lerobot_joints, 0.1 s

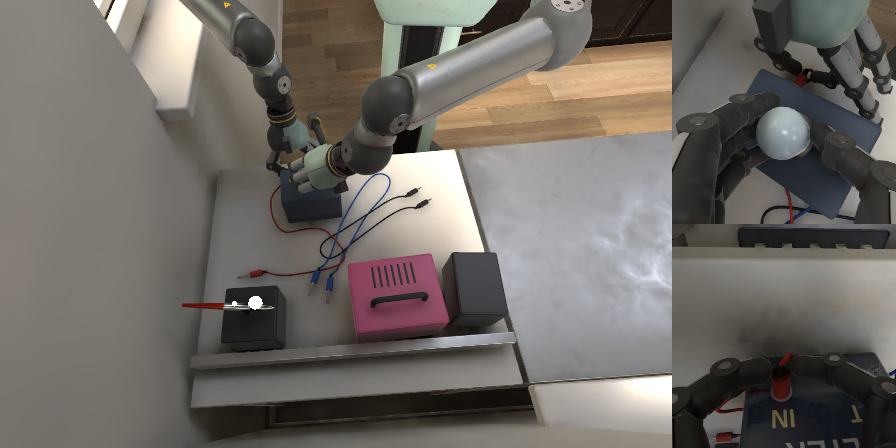R joints 105 67 -117 128 -62 -13 40, 458 -280 791, 25 12 -96, -31 95 4, 12, tips 0 -18 128, 23 92 137, 0 12 130, -23 95 136. L joints 90 -9 -89 51 -68 32 102, 525 -231 884, -31 -55 -78, -63 73 -27, 34, tips 0 29 144, 23 -13 147, 0 -23 147, -23 -15 147. Torso joints 622. Base. Camera 940 -75 1470, -46 -12 -88, -15 99 -6
{"right_j1.pos": 104.6, "right_j2.pos": 66.9, "right_j3.pos": -117.1, "right_j4.pos": 128.1, "right_j5.pos": -62.2, "right_j6.pos": -12.7, "right_j7.pos": 39.8, "right_grip.pos": 10, "right_thumb_x.pos": 0.0, "right_thumb_y.pos": -17.8, "right_thumb_z.pos": 127.8, "right_index_x.pos": 23.0, "right_index_y.pos": 92.4, "right_index_z.pos": 136.7, "right_middle_x.pos": 0.0, "right_middle_y.pos": 12.1, "right_middle_z.pos": 129.5, "right_ring_x.pos": -23.0, "right_ring_y.pos": 94.5, "right_ring_z.pos": 136.0, "left_j1.pos": 90.0, "left_j2.pos": -8.7, "left_j3.pos": -89.3, "left_j4.pos": 50.9, "left_j5.pos": -68.2, "left_j6.pos": 32.4, "left_j7.pos": 101.9, "left_grip.pos": 27, "left_thumb_x.pos": 0.0, "left_thumb_y.pos": 29.3, "left_thumb_z.pos": 143.8, "left_index_x.pos": 23.0, "left_index_y.pos": -12.6, "left_index_z.pos": 147.0, "left_middle_x.pos": 0.0, "left_middle_y.pos": -22.6, "left_middle_z.pos": 147.1, "left_ring_x.pos": -23.0, "left_ring_y.pos": -15.4, "left_ring_z.pos": 146.7, "t1.pos": 621.9, "forward.pos": 0.0, "left.pos": 0.0, "turn_left.pos": 0.0}

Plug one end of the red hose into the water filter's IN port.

{"right_j1.pos": 104.8, "right_j2.pos": 67.0, "right_j3.pos": -117.0, "right_j4.pos": 128.4, "right_j5.pos": -62.5, "right_j6.pos": -12.7, "right_j7.pos": 39.9, "right_grip.pos": 30, "right_thumb_x.pos": 0.0, "right_thumb_y.pos": -28.4, "right_thumb_z.pos": 130.4, "right_index_x.pos": 23.0, "right_index_y.pos": 102.6, "right_index_z.pos": 129.5, "right_middle_x.pos": 0.0, "right_middle_y.pos": 27.2, "right_middle_z.pos": 130.7, "right_ring_x.pos": -23.0, "right_ring_y.pos": 102.5, "right_ring_z.pos": 129.0, "left_j1.pos": 90.4, "left_j2.pos": -8.7, "left_j3.pos": -89.0, "left_j4.pos": 51.0, "left_j5.pos": -68.3, "left_j6.pos": 32.9, "left_j7.pos": 101.8, "left_grip.pos": 27, "left_thumb_x.pos": 0.0, "left_thumb_y.pos": 29.8, "left_thumb_z.pos": 143.8, "left_index_x.pos": 23.0, "left_index_y.pos": -12.6, "left_index_z.pos": 146.0, "left_middle_x.pos": 0.0, "left_middle_y.pos": -22.6, "left_middle_z.pos": 146.1, "left_ring_x.pos": -23.0, "left_ring_y.pos": -15.8, "left_ring_z.pos": 146.7, "t1.pos": 622.3, "forward.pos": 0.1, "left.pos": 0.1, "turn_left.pos": 0.0}
